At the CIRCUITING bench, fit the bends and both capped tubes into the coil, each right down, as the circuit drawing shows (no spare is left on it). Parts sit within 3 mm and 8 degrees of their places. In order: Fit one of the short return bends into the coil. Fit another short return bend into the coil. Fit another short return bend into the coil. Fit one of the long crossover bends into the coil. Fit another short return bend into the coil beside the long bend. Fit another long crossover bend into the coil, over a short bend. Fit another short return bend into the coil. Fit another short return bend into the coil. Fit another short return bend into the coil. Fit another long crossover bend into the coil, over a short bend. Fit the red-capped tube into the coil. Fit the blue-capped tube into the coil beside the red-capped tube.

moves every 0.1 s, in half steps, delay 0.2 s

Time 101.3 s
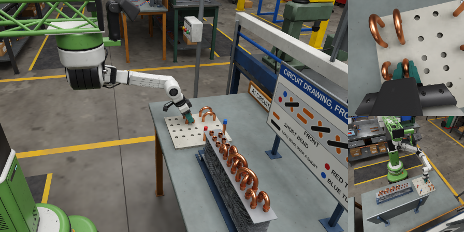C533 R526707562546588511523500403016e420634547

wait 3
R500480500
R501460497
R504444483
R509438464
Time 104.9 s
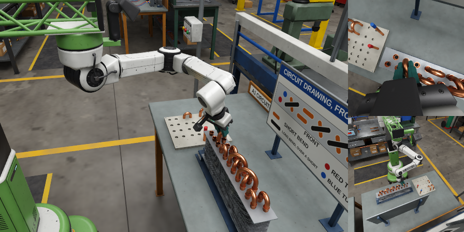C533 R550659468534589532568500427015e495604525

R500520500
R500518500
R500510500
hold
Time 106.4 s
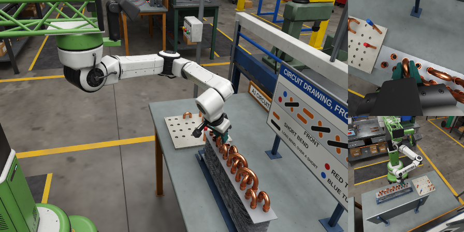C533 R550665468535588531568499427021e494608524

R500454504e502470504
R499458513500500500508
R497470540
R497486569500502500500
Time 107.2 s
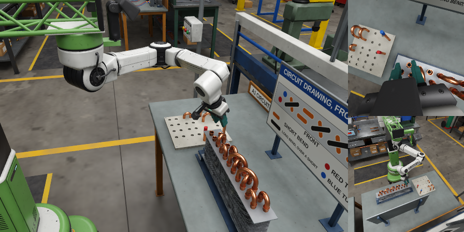C533 R549656484536588530565499424029e485602534

R498528603502518499500
R498530603500518500500
R497530601499518498500
R496532599501518497500e424512526
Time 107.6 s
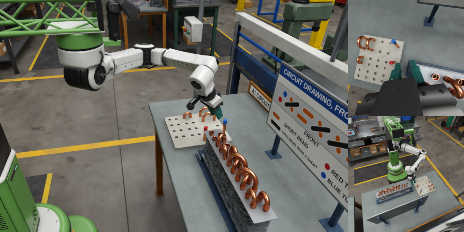C533 R549661507540588526555500416029e466607546

R496532599502518499500e434510519
R498534598502518499500e439512515
R498538598501520497500e446516510
R498538598501520497500
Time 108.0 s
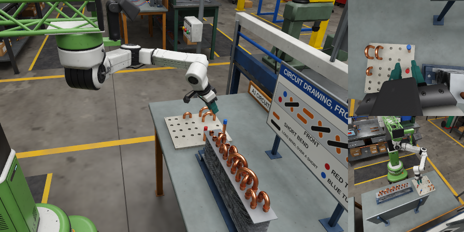C533 R548668528544588521543500410029e450610552

R500542598500518500500
R501544595500518500500
R501546591502516499500e487526495
R499546585502512499500e495526493
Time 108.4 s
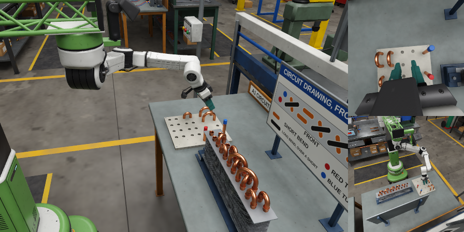C533 R549677549547587514530499405029e440615553

R502544566502508499500e503526492
R504540546e511526491
R505530526e509518492
R505520511e507510495
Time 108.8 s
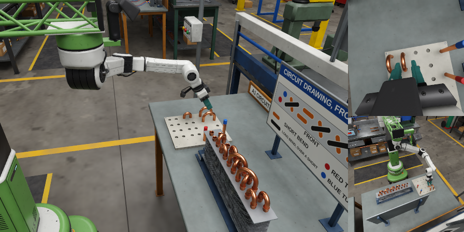C533 R549687565548587511523500403029e439621552

R503510501
R502504499
hold
R500500500
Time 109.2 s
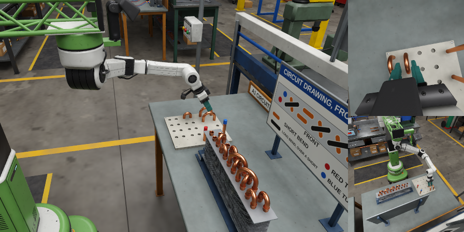C533 R550691568548587511523500403029e441623550

R500500500
hold
R502502499
R504512498
R506524500
R508534503
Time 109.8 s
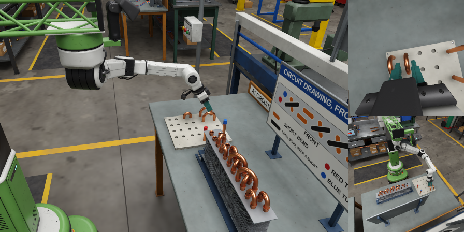C533 R550692568548587512523500403029e441624550

R508538503
R507532501
R506520500499500498500
R503510501
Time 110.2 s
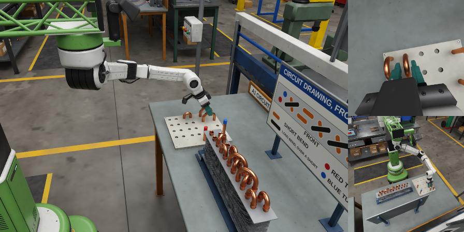C533 R552699568548587511523500403029e444628548

hold
R500498500
R500498500500500500471
hold
hold
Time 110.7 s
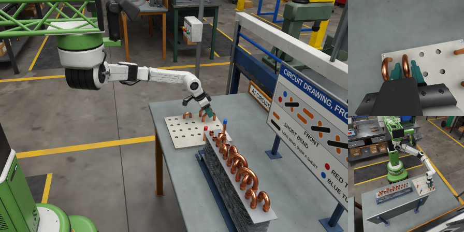C533 R552701568549587511523500403029e445630547

hold
hold
hold
hold
hold
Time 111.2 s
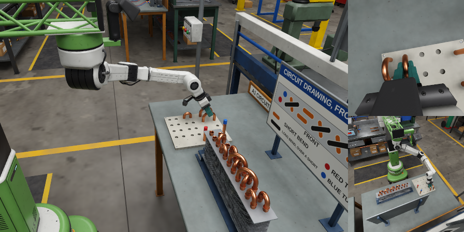C533 R552701568549587511523500403015e445630547

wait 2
R499480498
R498462496
R498446486e489466515
R500440470500502500500e490460517
R501432445500510500500e487460516
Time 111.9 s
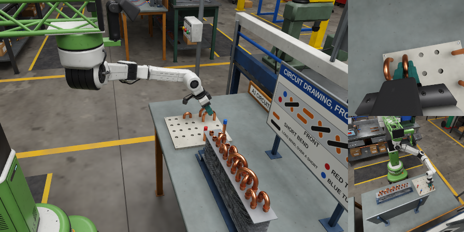C533 R552697568549587511523500403015e444628548

R500428424500518500500
R499430411500526500500
R500432407498532501500
R499434405498534501500e501468508
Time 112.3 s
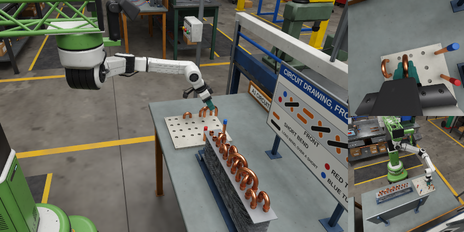C533 R552683557550586508516500401015e442620552

R499436405500534500500e509466507
R498440403500534500500e512474503
R499442400498536501500e518476501
R498442399498536501500e526472500
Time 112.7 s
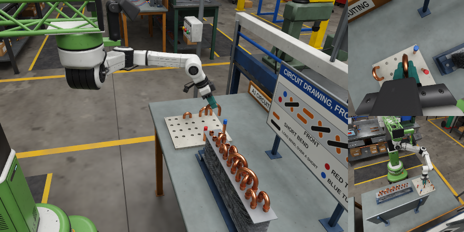C533 R552669538550587497493500400015e441613553

R498446399500534500500
R498448397500534500500
R498450397499534498500
R497454395500534500500
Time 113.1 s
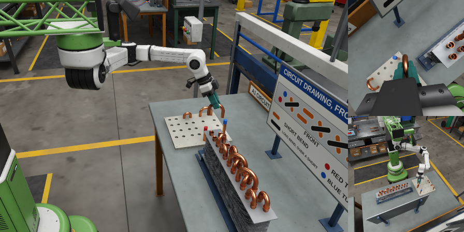C533 R551657516547587484467500405015e446607553

R497458395500534500500e549506483
R496464393498534501500
R495472391498534501500
R497486395500528500500
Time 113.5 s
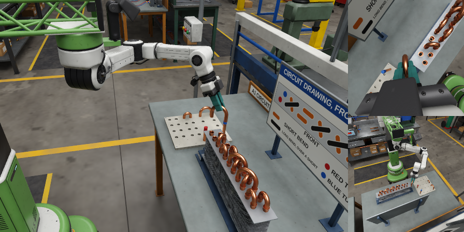C533 R551647494542587473445500417015e456606551

R497504406500520500500e551500476
R497524432499512498500e533508482
R497536458499506498500
R500534480
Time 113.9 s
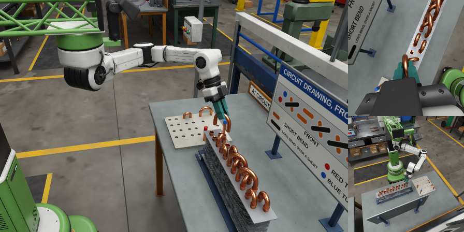C533 R550645472535587465429500430015e468606546

R500524494
R500512500
R501506502
hold
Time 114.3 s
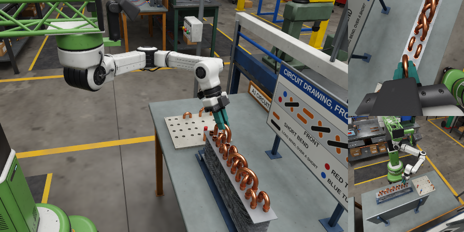C533 R550651466534586463427500432015e470610544

hold
hold
R498508501501500502500
R498516501
R499518498
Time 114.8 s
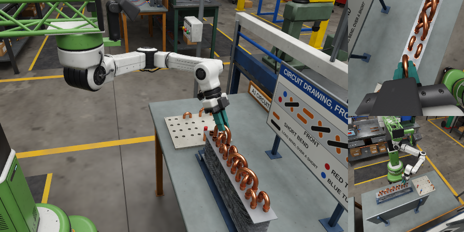C533 R550652466534586463427500432015e470611544

R500518500
R500518500
R498518501
R498512501
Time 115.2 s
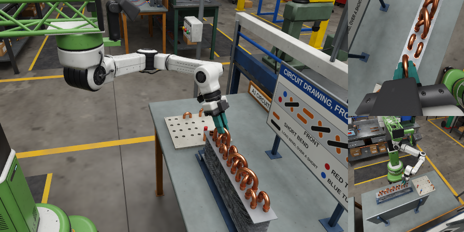C533 R550656466534587464427500432015e470613543

hold
hold
R500508500500500500510
R500508500500500500507
hold
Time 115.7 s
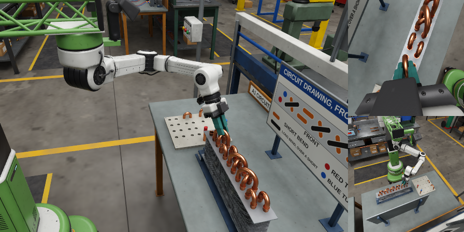C533 R550658466534587463427500432015e469614543

hold
hold
R500502500
hold
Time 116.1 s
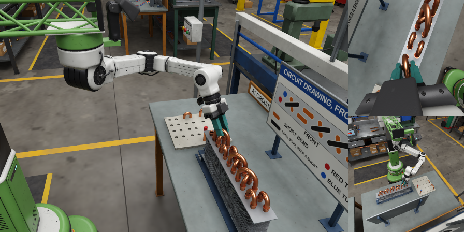C533 R550658466534587463427500432023e469614543

hold
R500482500
R500460500e506470504
R498450505
R494458518501498502507
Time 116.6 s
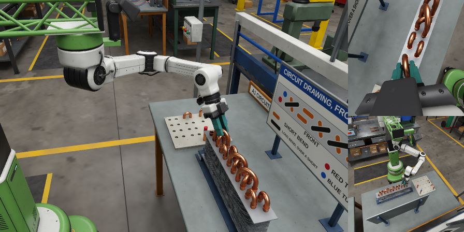C533 R550657466534587463427500432022e469614543

R490480543499492503500
R486502565501484502500
R486518569501472502500e446504525
R487526562501464502500e452502520
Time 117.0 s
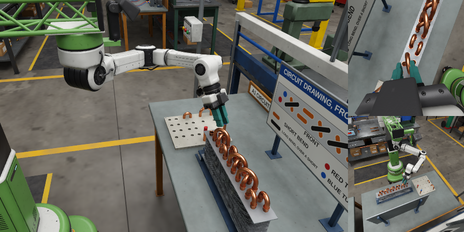C533 R549649471534587464429499430026e467609545

R488530559501462502500e457504516
R488530559501462502500e462506512
R488532559502460504500e463508511
R490534559502460504500e469508509
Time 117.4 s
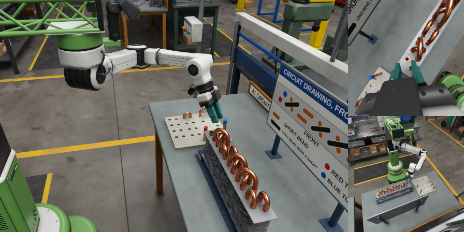C533 R546654485540588474447499415029e457610550

R489536557502462504500e471508508
R488536555501462502500
R488536555501462502500
R488538555502460504500
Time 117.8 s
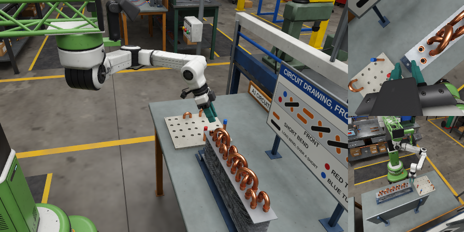C533 R544662497544589487474498403029e449612552

R488540555502460504500
R490540554502462504500
R490544552502462504500e488516498
R491548550501464502500
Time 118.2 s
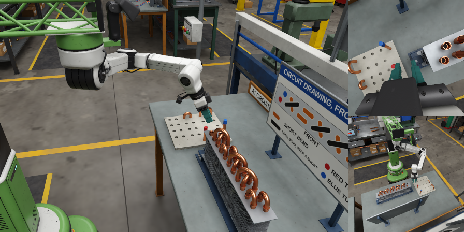C533 R541670509545590500503499400029e445616552

R493552546501472502500
R497552538501482502500
R499540522
R502524510
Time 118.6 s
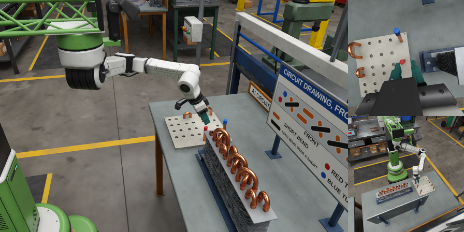C533 R540680520541590511528499404029e442621551

R503512503
R502506499
hold
hold
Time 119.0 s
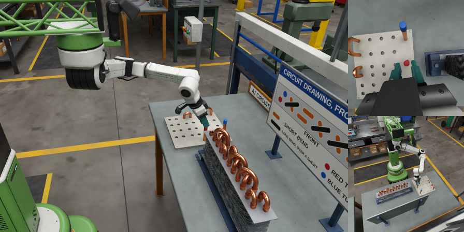C533 R540687523541590513531500405029e441624550

hold
R503512501
R505528502
R507538501e508514492
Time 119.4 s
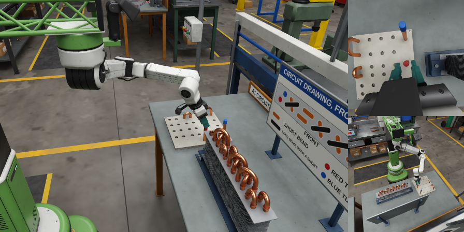C533 R540687523541590513531500405029e441625550

R509538501e508510494
R508530503e506512493
R503520503
R501508502
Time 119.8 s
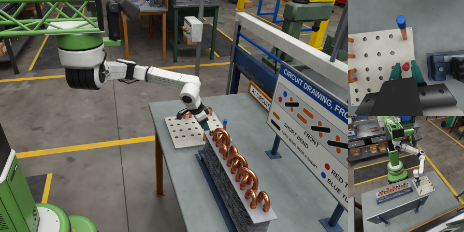C533 R542695524541590513531500405029e443627549

hold
hold
R499500498500500500471
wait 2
R500498500
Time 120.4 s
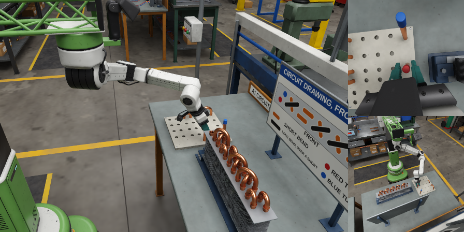C533 R542697524541590513531500405029e443629548

hold
hold
hold
hold
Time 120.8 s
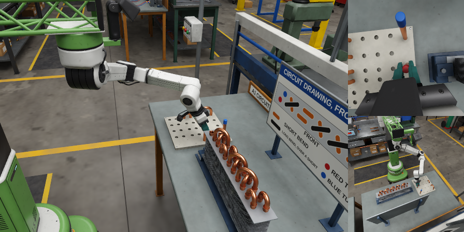C533 R542697524541591513531500405017e443629548

R500478500
R501454497
R499426487
R500408474e515450515
R500400459
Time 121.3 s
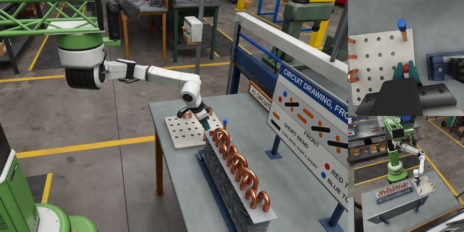C533 R542691523541590513531500405017e443627549

R501402445
R501406436
R501410430e550452496
R500416424e559450490
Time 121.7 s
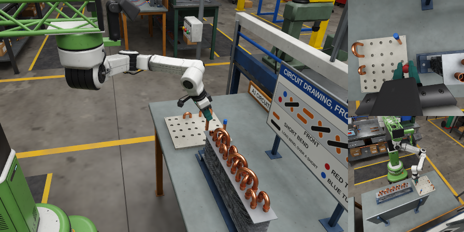C533 R542670514541590513531500405017e447617551

R501420419e562452487
R502430417
R502440419e568480471
R501464430e557498471
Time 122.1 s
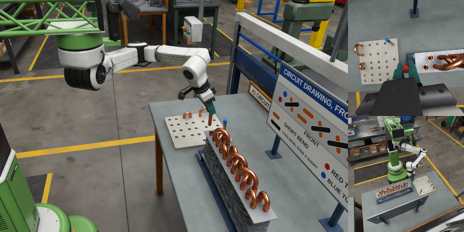C533 R542652497541590513531500405017e459607549

R501486445e546500474
R499504468
R501514487
R499514498
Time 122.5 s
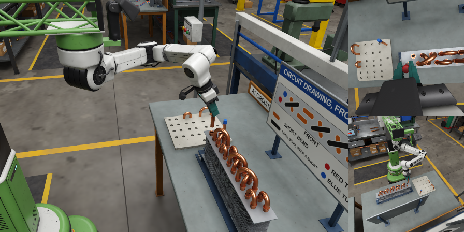C533 R542646484541590513531500405017e471604544

R500508500
hold
R500502500
hold
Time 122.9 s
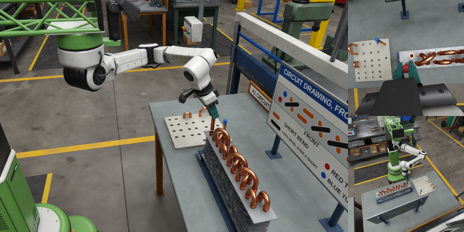C533 R542648483541590513531500405017e472606543

hold
R500506500
R499514498
R497518499
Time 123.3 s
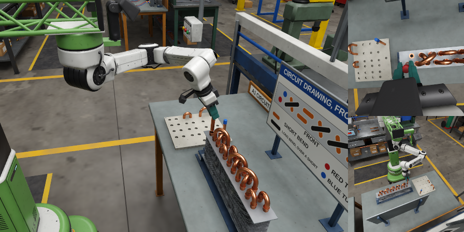C533 R542648483541590513531500405017e472606543

R498518501
R500518500
R500518500
R500510500
